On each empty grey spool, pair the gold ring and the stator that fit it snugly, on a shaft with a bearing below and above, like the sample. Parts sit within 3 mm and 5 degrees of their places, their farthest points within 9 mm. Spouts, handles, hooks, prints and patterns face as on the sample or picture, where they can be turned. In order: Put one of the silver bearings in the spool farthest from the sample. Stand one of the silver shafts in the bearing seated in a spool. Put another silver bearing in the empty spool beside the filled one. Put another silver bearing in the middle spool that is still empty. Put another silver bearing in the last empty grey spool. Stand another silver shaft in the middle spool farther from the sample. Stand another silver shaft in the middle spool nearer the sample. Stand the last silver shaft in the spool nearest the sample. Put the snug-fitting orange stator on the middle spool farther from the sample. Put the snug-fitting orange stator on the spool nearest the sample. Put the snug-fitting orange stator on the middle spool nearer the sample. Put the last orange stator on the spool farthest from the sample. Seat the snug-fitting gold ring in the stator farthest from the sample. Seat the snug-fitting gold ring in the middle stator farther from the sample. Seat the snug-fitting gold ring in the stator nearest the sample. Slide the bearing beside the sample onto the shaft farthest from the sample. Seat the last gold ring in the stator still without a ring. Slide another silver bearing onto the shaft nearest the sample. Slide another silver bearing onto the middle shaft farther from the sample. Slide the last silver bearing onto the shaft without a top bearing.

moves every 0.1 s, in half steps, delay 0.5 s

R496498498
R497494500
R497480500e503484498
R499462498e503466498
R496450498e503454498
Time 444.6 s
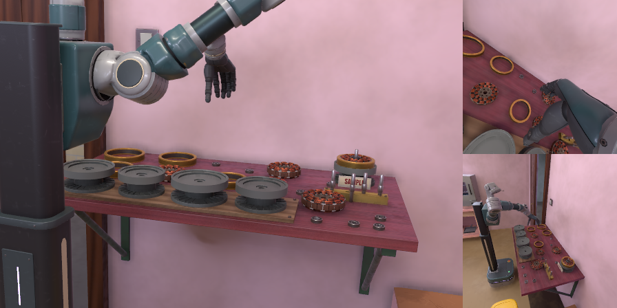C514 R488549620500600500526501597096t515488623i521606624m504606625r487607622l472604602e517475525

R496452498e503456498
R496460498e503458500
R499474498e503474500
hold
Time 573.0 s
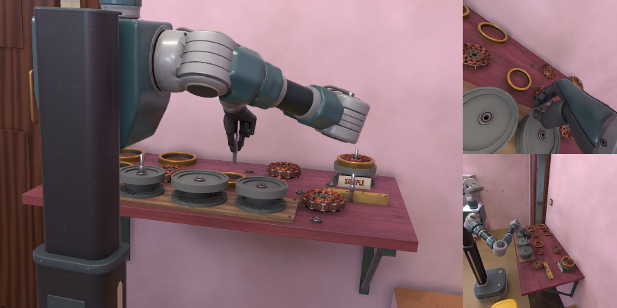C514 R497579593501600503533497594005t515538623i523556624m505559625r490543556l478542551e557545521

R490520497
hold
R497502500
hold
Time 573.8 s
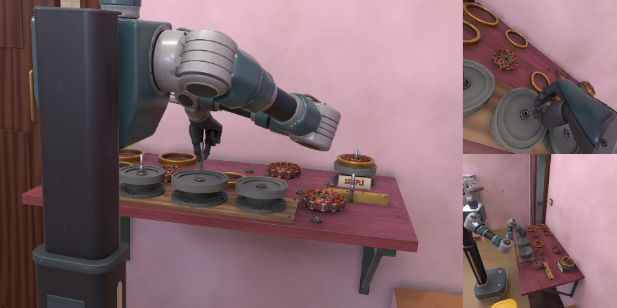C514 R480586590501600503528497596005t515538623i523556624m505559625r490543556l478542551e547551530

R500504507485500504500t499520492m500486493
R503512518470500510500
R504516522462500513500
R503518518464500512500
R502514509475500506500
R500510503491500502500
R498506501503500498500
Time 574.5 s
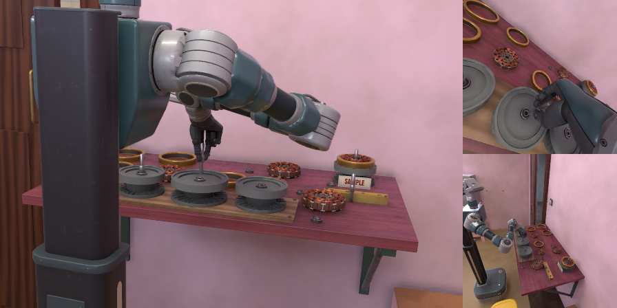C514 R481587592498600493528508596005t515537623i523556624m506559625r490543556l478542551e547551531

R498504501510500497500
R498502494520500493500t500519492i499494497m499487493
R496502485528500491500
R492502476534500489500
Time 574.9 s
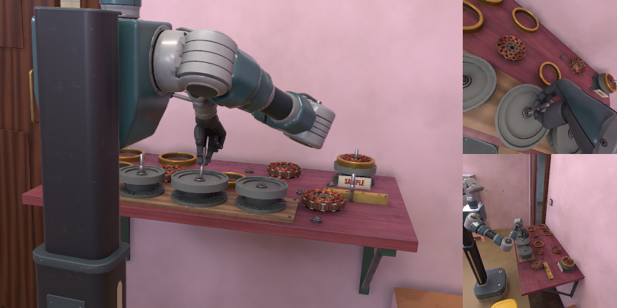C514 R481590594493597475527526593005t514537623i523555624m506559625r490543556l478542551e544550533

R491502474534500489500t501518493m500485492e513510478
R492500483522500493500
R495502494m501483491
R498502497502500499500
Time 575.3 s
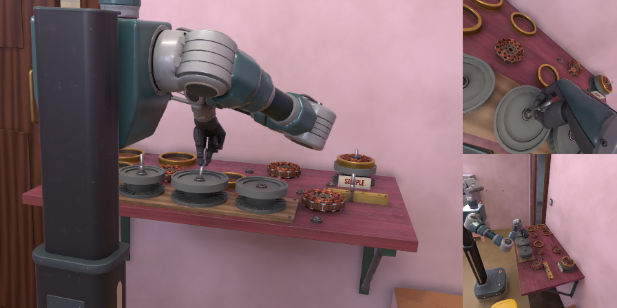C514 R481591593496599487528514595004t514538623i524555624m505560625r490543556l478542551e546552531

hold
Rt502519493m497486493
hold
R497502500t503519492i498496499m497484492
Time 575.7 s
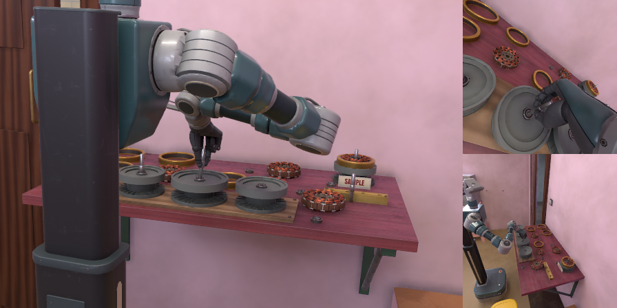C514 R480591591501600503528497596004t514539623i524554623m506561625r490543556l478542551e547553528

R498506497498500501500m500482491
R498510497495500504500
R498516497
R498522497497500500500t502514495m498488495
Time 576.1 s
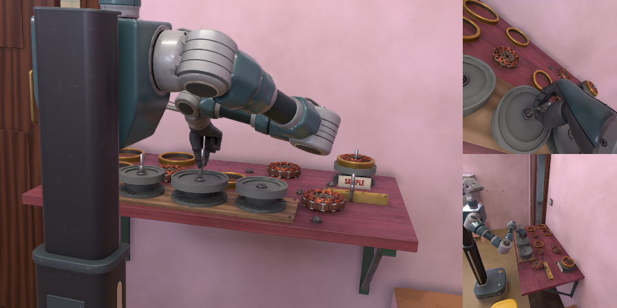C514 R480591590501600503528497596004t513539623i524554623m506561625r490543556l478542551e547553528

R496520495t501506499i500499500m498496499
R496510495t501500500i500501500m499501500
R498482497
R498458497i500501500
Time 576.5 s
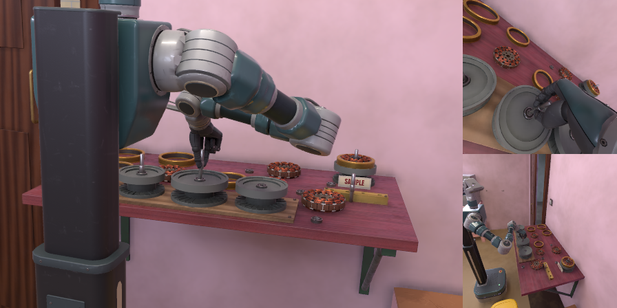C514 R480592591499600502528498596005t514538623i523554624m509561625r490543556l478542551e548553528

R498458497
hold
Ri500501500m499498500r500500501l500500501
R497498500t501499501i500501501m498499500r500497510l501497508
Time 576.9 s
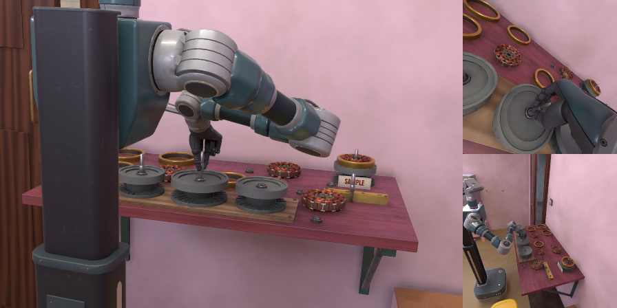C514 R480592590500600501528499596008t514536624i524556624m508563626r490543556l478542551e547554528

Rt501500500i500502501m498498499
R497500500t501508498i499497500m499494498r500499505l501498505
Rt502518494i498492497m500490496r500501498l500501498
Rt502521491i498490496m500488495r500500497l501500497
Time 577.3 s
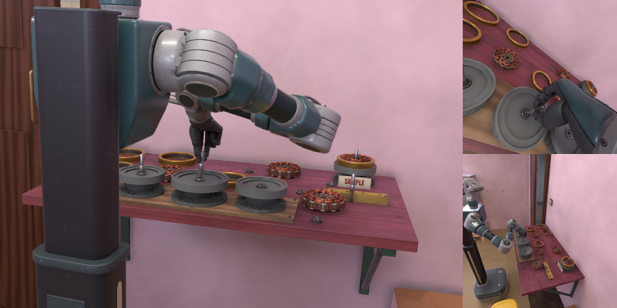C514 R480587590500600501528499596007t514537623i524556624m508562625r490543556l478542551e547552529

Rt502518492r500500497l501501497
Rt501515493i499496498r500500497l501501498
Rt500511496i500498500m499489496l500500498
R499504498t499506498i500499500m499492497r500500497l500500498
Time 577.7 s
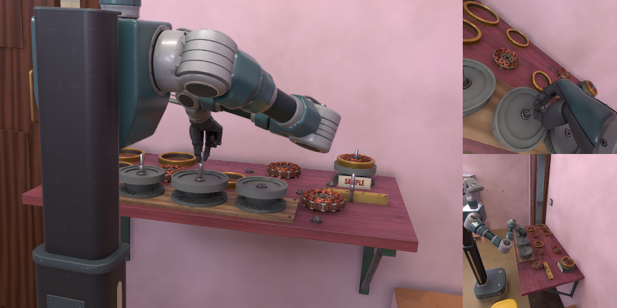C514 R480587590500600501528499596001t516541623i523554624m506560625r490541564l479539558e547552529

R499514498t499505498l500500498
R498524497i500501500m500494498r499501498l500501498
R498530497m500494498e502506493
R498532497t498507498i500499500r500501499l500501499
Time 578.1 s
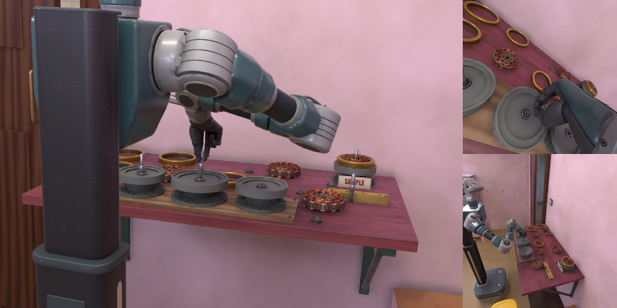C514 R480587590500600501528499596000t517542622i522552623m507560625r490541560l479540554e547552529

R498532497t498508497i500498499m500491496r500501499
R499540496t498509497i499497499l500501499
R499542496r500501499
R499540496r500501499
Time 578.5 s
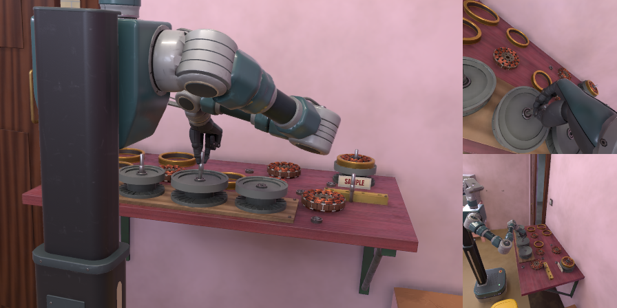C514 R480590590500600502528498596000t517542622i523552623m506560625r490541557l479541552e547553528

R502532496t500510496i500498499m499492497
R502522496
hold
hold
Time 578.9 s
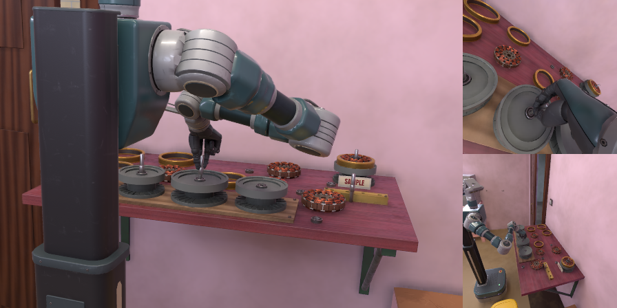C514 R480594590500600502528498596000t517542622i522551623m506560625r490542556l478542551e547554528

R502514496t500505499i500499500m500496499
R502508496t500500501i500499500m501500500
R500504497t500499500i500501500m500501500
R499496498t500498500i500502500m500502500
R500470497t499498500i500503500m500502500
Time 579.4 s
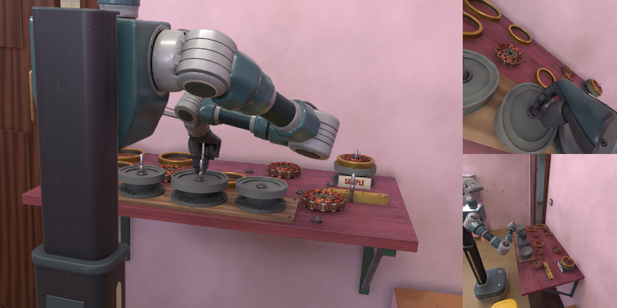C514 R480596590499600502528498596000t517542622i523551623m506560625r490543556l478542551e547555527

R507442500t499497500i500503500m500503500e510470510
R534430502500504500500t498490501i501512501m500507500r500500503l500499503
R565440506500506500500t498489501i501515501m500505500r500499504
R592466508500508500500t498490501i500512501r500498507l501498506
R607490512500510500500i500505501l500499503
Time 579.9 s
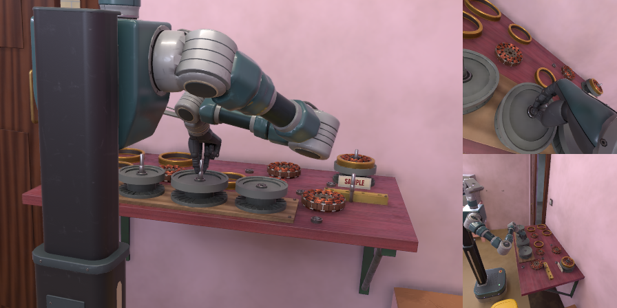C514 R480595590500600501528499596002t518540623i523553623m506562625r490543556l478542551e547555528

R612506513500512500500i500500501r500500504l500500503e549474433
R612508513500510500500r500500502l500500502e543472435
R612508513500510500500r500500502e537472439
R612508513500510500500
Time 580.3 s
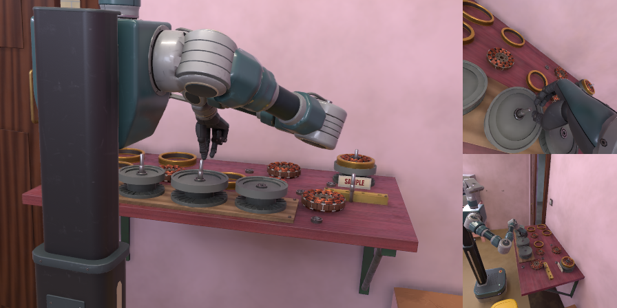C514 R489583591500600501531499595021t516530624i524566624m506567625r490542559l478541553e554547523

R612508513502510499500r500500502l500500501
R612508513502510499500t500499500
R611510511500510500500
R611508511500512500500l501499501
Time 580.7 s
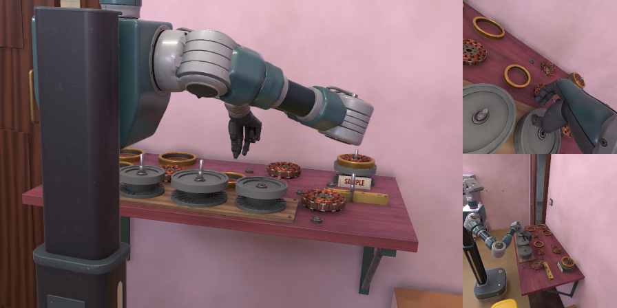C514 R513583594499600501538500593026t515526624i524568625m506568625r490541564l478540558e563542510

R612508513502512499500
R612508513502510499500
R612508513500510500500e506488491
R611508511500510500500e503488498
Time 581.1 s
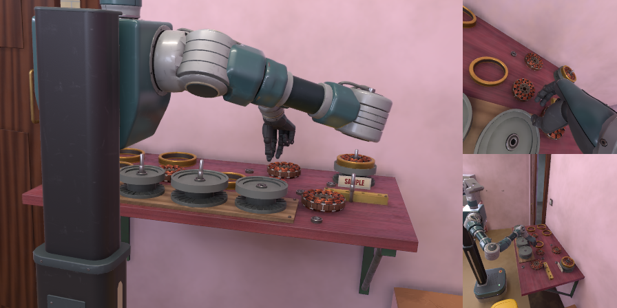C514 R536585597499600501544499590027t515526624i524568625m506568625r490541566l478540559e568538501

R608506511500510497500
R600508510500510497500
R583512510502508499500
R565516506502506499500
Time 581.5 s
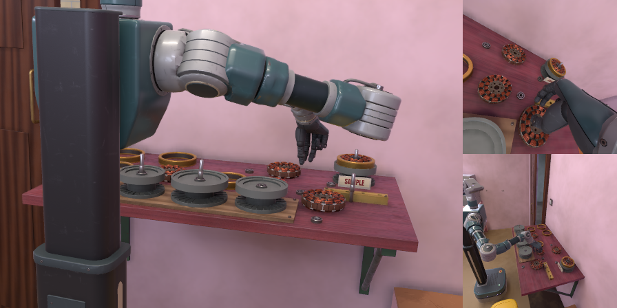C514 R560587600499600501551500586027t515525624i524568625m506568625r490541566l479539560e569536497

R542516503500504500500
R523514500500504500500
hold
hold
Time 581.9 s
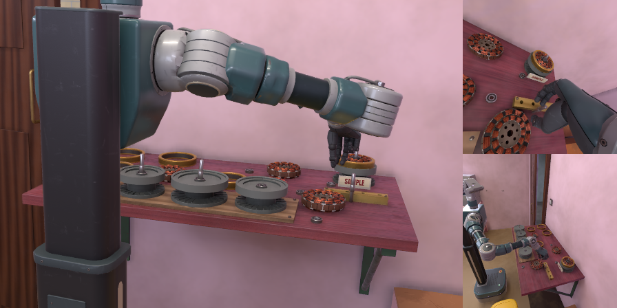C514 R582590603500600500557500582027t515525624i524568625m506568625r490541566l479539560e569536499

hold
hold
R499500498
hold
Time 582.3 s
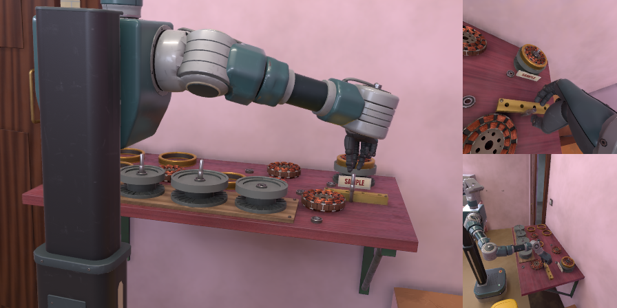C514 R591593604499600501559500581027t515525624i524568625m506568625r490541566l479539560e568537501

hold
hold
R497522500
R497544500500500497500
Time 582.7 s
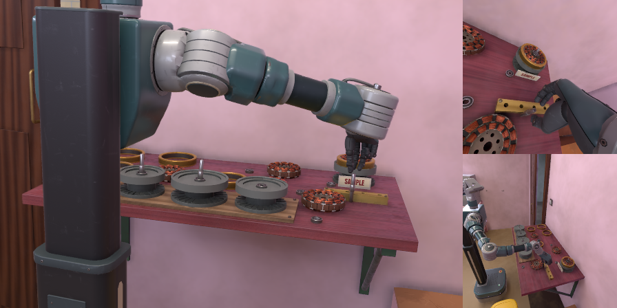C514 R591593604499600501559500580027t515525624i524568625m506568625r490541566l479539560e568537501

R497554500
R499544498
R499534498
R499524498t500502500i500497500m500498500
R497516500t500507500i500491500m500492500
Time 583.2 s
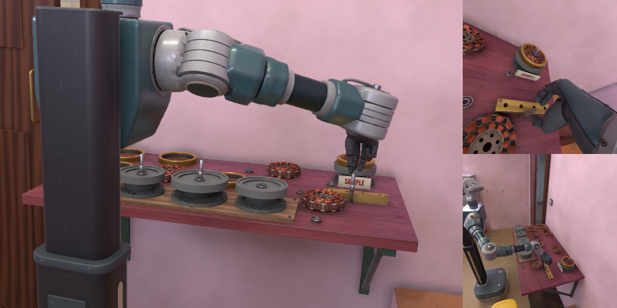C514 R591596604500600501559500580027t515525624i524568625m506568625r490541566l479539560e567539501

R496508498t500511500i500489500m500489500
R496502498i500494500m500496500
Rt500503500i500496500m500496500
Rt501502499i499497499m500498499r500500499
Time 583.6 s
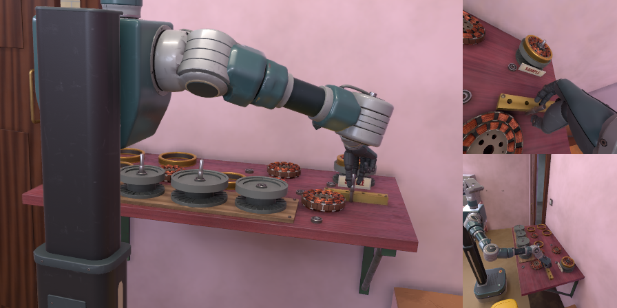C514 R591605604500600501559499580027t515525624i524568625m506568625r490541566l479539560e566542502

Rt502511495i498492497m500493497r500500497l500500498
Rt503521491i498489495m500491495
R499498498t502523490i498489495m500491495r500500497l501500497
Rt502522492i498488496m499490496r500500497
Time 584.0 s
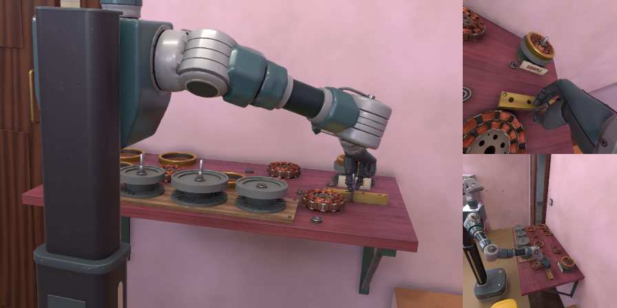C514 R591607604500600501559499580010t515534624i524558626m506559625r490541566l479539560e566543502

Rt502521492l501501497
Rr500500497
Rt502520492i497488495m500490495l500500498
R497496500t502517493i497490495m500491495r499500497l500500498
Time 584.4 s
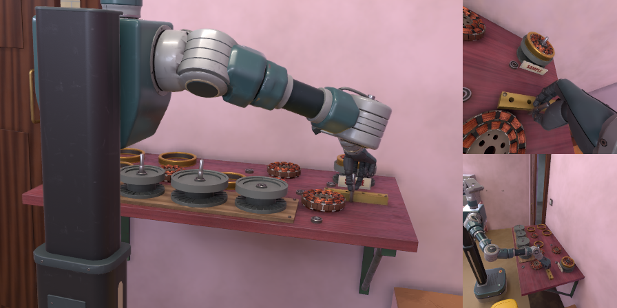C514 R591607605500600501559499581006t516536623i524556625m506557624r490541564l479539558e566543502

R496490498t502516494i497490496l500500498
R496482498i498491496m500491496r500501497l500501498
R499472498t502517494i498490496m500491496r500501498
R497462500t501518493l500501499e506482501
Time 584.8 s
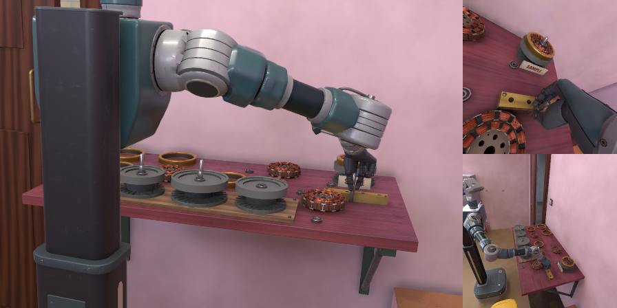C514 R591607604500600501559499581005t515537623i524556625m505557625r491541561l479540555e566543502

R496444498
R489430496t501517493r500501499l500501499
R463426488
R433432478500502500500
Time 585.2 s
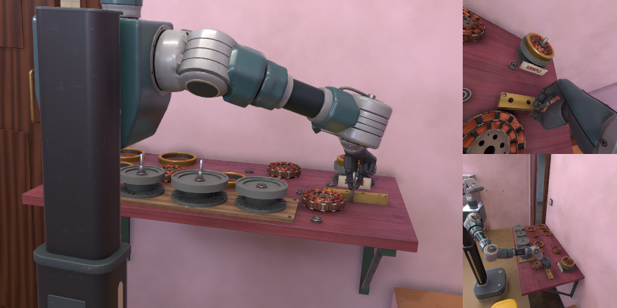C514 R591605604500600501559499580005t515537623i524556625m506557625r490541558l479540552e566542502

R409452469500504500500
R396472466500504500500
R389484463500504500500
R389486463502504499500
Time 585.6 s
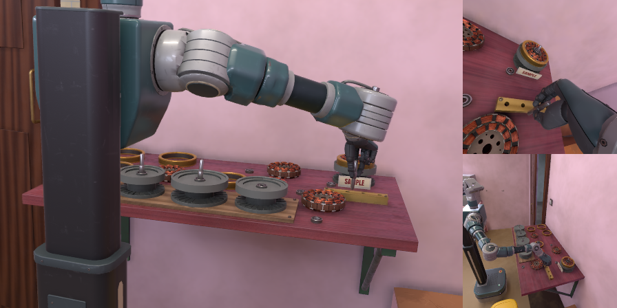C514 R590594604501600501559499580005t515537623i524556625m506558625r490542557l478541551e568536500

R389486463500504500500e502498496
R389488463500504500500e499500508
R389486463500504500500
R388486464500504500500
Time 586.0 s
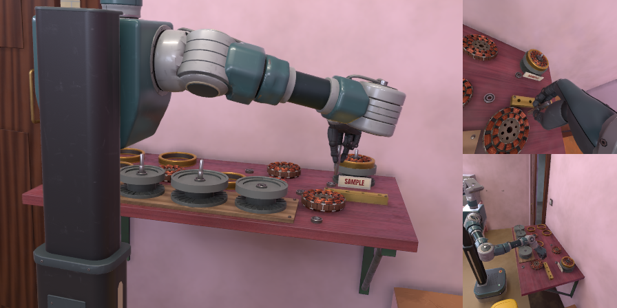C514 R572585598501600502561498579005t515537623i524556625m506558625r490542556l478542551e570535494

R392488466i497489496m500490495r499501499
R400494468499502498500
R420510473500502500500
R441524482500502500500
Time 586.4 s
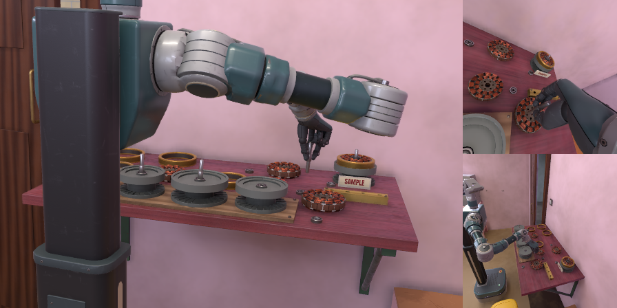C514 R550582590502600503564497577005t515537623i524556625m506558625r490542556l478542551e570535495

R467530490
R485524494
R495512496
Rt501516494i498490496
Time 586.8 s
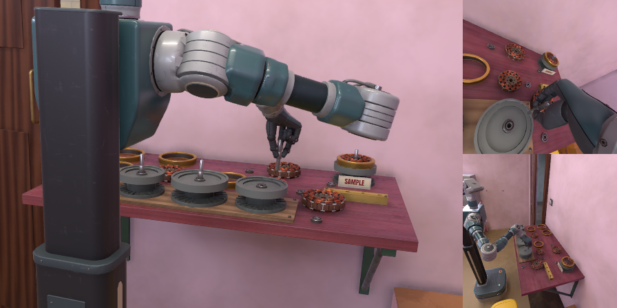C514 R529581583503600503565496576005t515536623i524556625m506557625r490543556l478542551e567540502

hold
hold
R497498500
hold
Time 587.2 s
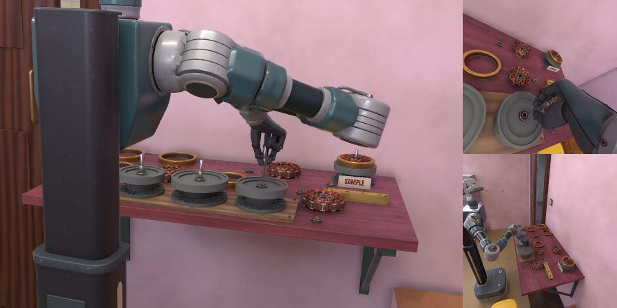C514 R523586582502600503566496575005t515536623i524556625m506557625r490543556l478542551e566543503

hold
R502504506488500511500
R505512514476500521500e500488510
R510516517470500527500
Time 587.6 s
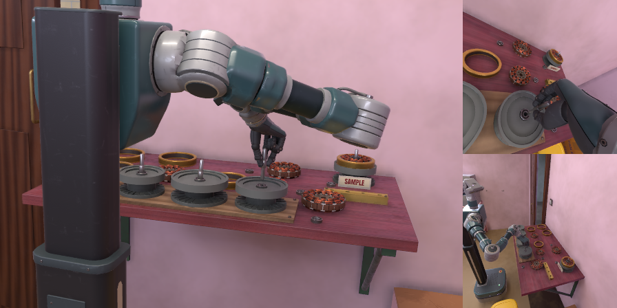C514 R523586582502600503566496575005t515536623i525555625m506557625r490543556l478542551e566543503

R511518514472500526500
R506514508482500516500
R500508503
R497504500502500499500
R500502500506500495500
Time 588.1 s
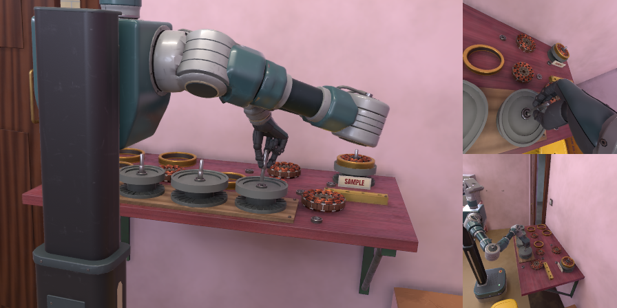C514 R524588583490599489565514574005t515536623i525555625m506557625r490543556l478542551e565541505

R496502495515500486500
R489500488523500478500t501515495
R483500480528502474500
R482498479528500477500
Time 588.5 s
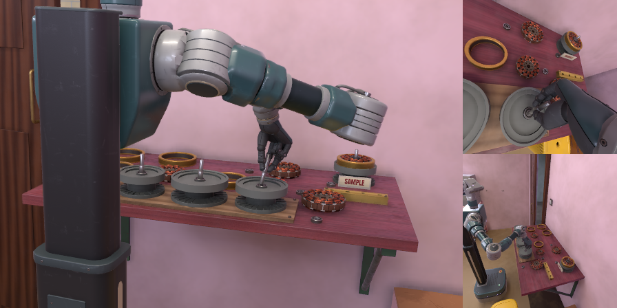C514 R525591585484597482564525573005t515536623i525555625m506557625r490543556l478542551e565542506

R486500485516500485500
hold
hold
hold
